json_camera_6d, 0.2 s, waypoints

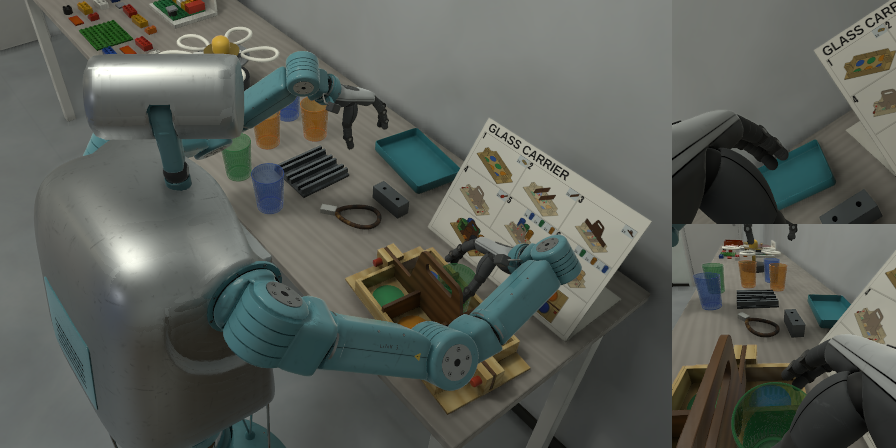R 243 105 1290, -60 62 51, -9 -68 72, 90, tips 15 -5 125, 21 100 125, 4 99 125. L 68 -201 1433, 23 75 62, -77 53 -35, 79, tips 15 0 124, 21 -93 126, 4 -93 126. Base. Camera 1086, 1 -72 -70
{"right": {"position": [0.243, 0.105, 1.290], "rotation": [-0.795, -0.387, -0.466, -0.091, -0.684, 0.723], "gripper": 0.090, "thumb": [0.015, -0.005, 0.125], "index": [0.021, 0.100, 0.125], "middle": [0.004, 0.099, 0.125]}, "left": {"position": [0.068, -0.201, 1.433], "rotation": [0.591, 0.401, -0.700, -0.774, 0.527, -0.351], "gripper": 0.079, "thumb": [0.015, 0.000, 0.124], "index": [0.021, -0.093, 0.126], "middle": [0.004, -0.093, 0.126]}, "base": [0.000, 0.000, 0.000]}

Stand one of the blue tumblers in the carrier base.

{"right": {"position": [0.252, 0.078, 1.258], "rotation": [-0.798, -0.441, -0.411, 0.009, -0.690, 0.723], "gripper": 0.089, "thumb": [0.015, -0.005, 0.125], "index": [0.021, 0.100, 0.125], "middle": [0.004, 0.099, 0.125]}, "left": {"position": [0.013, -0.194, 1.450], "rotation": [0.525, 0.334, -0.782, -0.816, 0.460, -0.351], "gripper": 0.096, "thumb": [0.015, 0.009, 0.124], "index": [0.021, -0.102, 0.126], "middle": [0.004, -0.103, 0.126]}, "base": [0.000, -0.001, 0.000]}
